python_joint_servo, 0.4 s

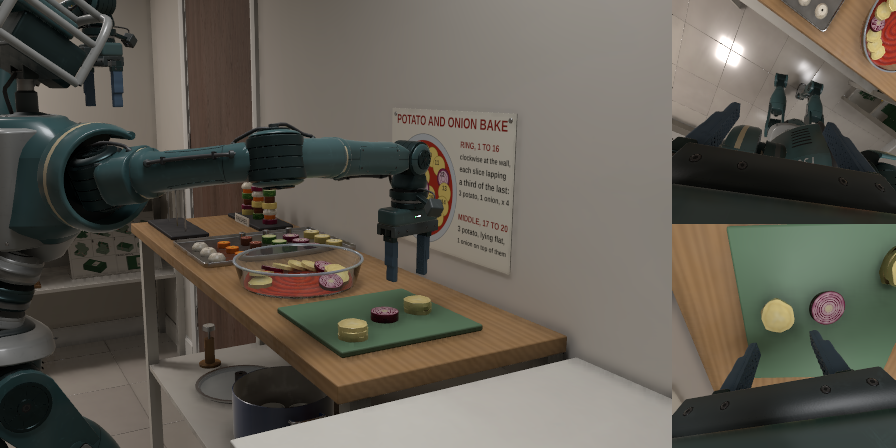R joints 110 66 -116 69 -79 85 -83, 490 -514 85, 1 1 -100, -99 10 -1, 66. L joints 157 39 -100 108 -31 105 -108, 252 142 389, 0 0 -100, 0 -100 0, 110. Torso joints 376. Base. Camera -504 -1318 420, 70 69 -19, 70 -71 0
right.servo_j([1.921, 1.146, -2.030, 1.211, -1.380, 1.486, -1.444])
right.gripper.move(0.066)
left.servo_j([2.736, 0.685, -1.753, 1.879, -0.537, 1.832, -1.886])
left.gripper.move(0.110)
torso.move(0.376)
base.move(0.000, 0.000, 0.000)

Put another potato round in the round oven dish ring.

right.servo_j([1.881, 1.136, -2.030, 1.124, -1.381, 1.469, -1.508])
